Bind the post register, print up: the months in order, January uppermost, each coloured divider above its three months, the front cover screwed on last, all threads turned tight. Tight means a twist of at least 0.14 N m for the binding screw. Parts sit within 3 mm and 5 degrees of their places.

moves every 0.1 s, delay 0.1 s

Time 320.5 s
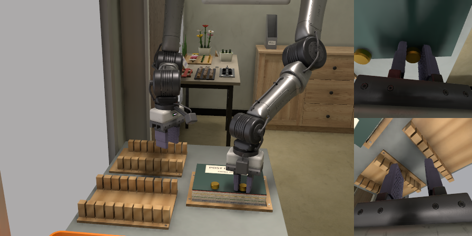C519 R493612503501600500439500421038e492570585 L548639488500600500590500456023e598553539

L499500499500551500500
L499500499500551500500
L499500500500552500500
L498500500500552500500
L498500500500551501500
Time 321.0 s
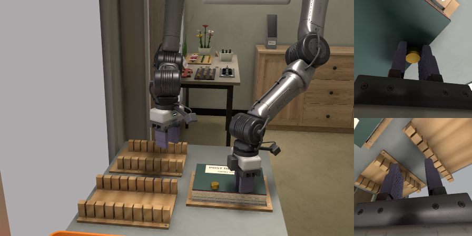C519 R493612503500600500439500421038e492570585 L548640488500600500514500401023e599551536

L498500500500551501500e503495492
L498500500500552500500
L499500501500552500500
L499500501500550500500
L499500501500534500500
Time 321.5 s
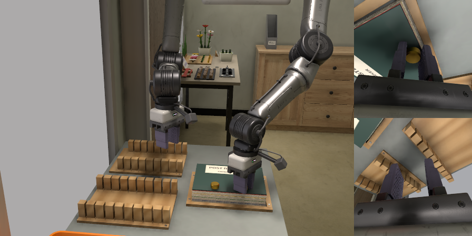C519 R493612503500600500439500421038e492570585 L548640487500600500426500432023e600549532

L500500500500515500500
hold
hold
L500500499500515500500
L500500499500527500500
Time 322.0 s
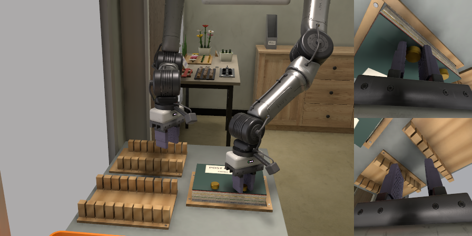C519 R493612503500600500439500421038e492570585 L548640488500600500409500458024e600548531

L499500500500520500500
L499500500500508500500
hold
hold
L500500500500514500500
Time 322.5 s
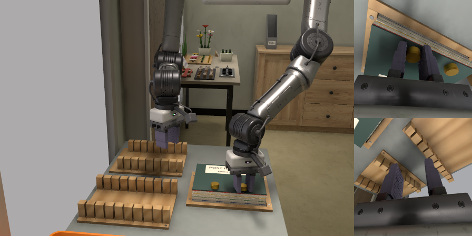C519 R493612503500600500439500421038e492570585 L548640488501600500401501483024e599548531

L500500500500527501500
L500500500500520501500
L500500500500507500500
hold
hold
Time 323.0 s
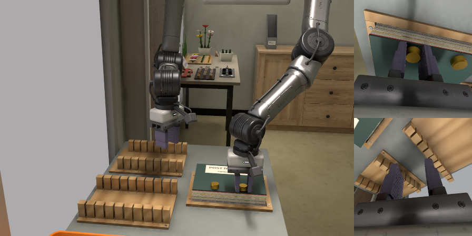C519 R493612503500600500439500421038e492570585 L548640488500600500400500508023e600547530

L500500500500501500515
hold
hold
hold
hold
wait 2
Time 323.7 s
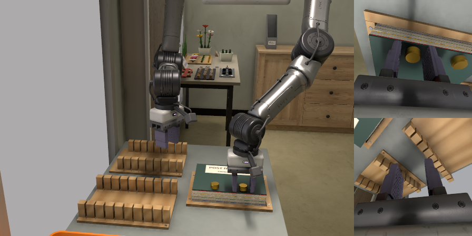C519 R493612503500600500439500421038e492570585 L548640488500600500400500509038e600547530

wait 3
L500489500
L501477500
L507468500e534492486
L514464502
L527466504
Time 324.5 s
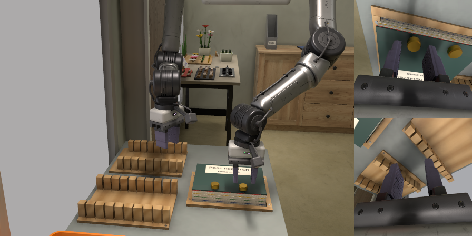C519 R493612503501600500439500421038e492570585 L549631488500600500400500509038e609546527

L538471505500500500500
L546478506
L547484506
L545488506
L542489506
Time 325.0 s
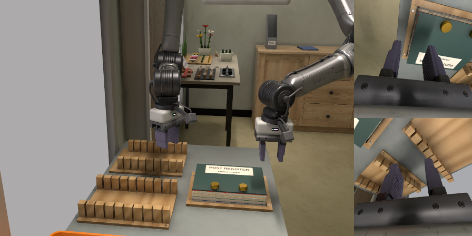C519 R493612503501600500439500421038e492570585 L569616490500600499400500509038e637541525

L535491505
L526494503
L513497502
L504499501
L500500500
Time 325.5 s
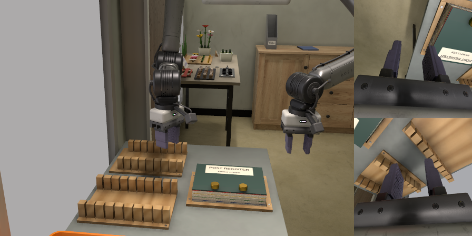C519 R493612503501600500439500421038e492570585 L585612493500600500400500509038e653537528

hold
hold
hold
hold
hold
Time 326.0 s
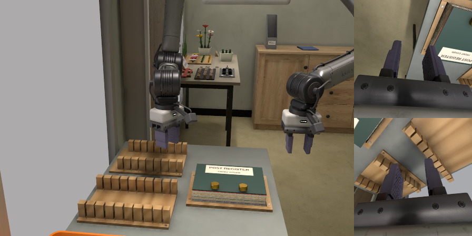C519 R493612503500600500439500421038e492570585 L585612493500600500400500509038e653537528

hold
hold
hold
hold
hold
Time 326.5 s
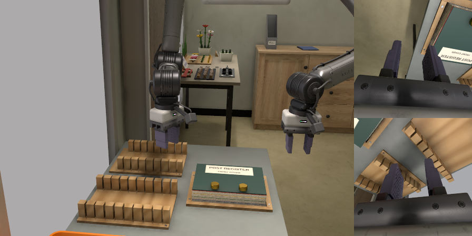C519 R493612503500600500439500421038e492570585 L585612493500600500400500509038e653537528

done
